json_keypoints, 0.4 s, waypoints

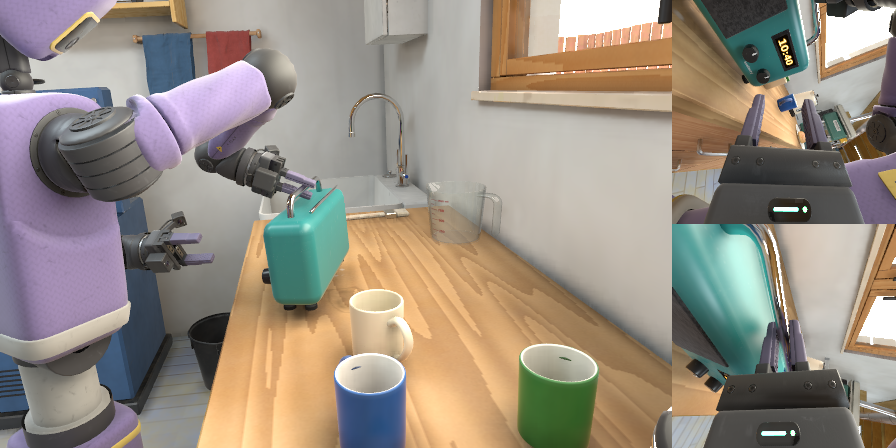R 378 -209 199, 37 -85 -38, 8 -37 92, 12. L 254 -56 109, 23 -97 9, -49 -4 87, 42. Camera -326 -670 372, 83 48 -28, 48 -87 -6
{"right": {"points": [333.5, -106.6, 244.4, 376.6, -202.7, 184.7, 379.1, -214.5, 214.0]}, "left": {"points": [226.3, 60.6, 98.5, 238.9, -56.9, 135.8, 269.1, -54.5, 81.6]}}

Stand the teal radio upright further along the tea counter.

{"right": {"points": [333.7, -107.8, 231.7, 377.2, -206.2, 177.5, 378.9, -213.8, 196.4]}, "left": {"points": [227.9, 11.3, 73.2, 249.9, -105.4, 109.0, 263.5, -104.8, 48.5]}}
